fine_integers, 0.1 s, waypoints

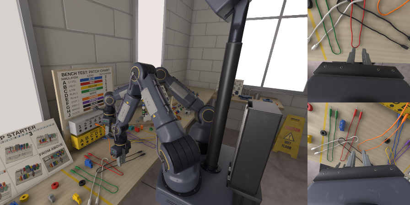R 571 58 197, 9 4 -99, 44 -90 0, 20. L 420 111 81, 0 0 -100, -5 -100 0, 20. Base. Camera -71 631 679, 47 -82 -32, -86 -51 4
57061,5791,19735,-30384,-7043,-1586,2005,42004,11135,8106,-31392,845,-1,2003,0,0,0

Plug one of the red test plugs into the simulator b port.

57216,6624,12372,-30318,-7198,-1692,2005,41975,11165,7416,-31402,802,-16,2003,21,-11,1
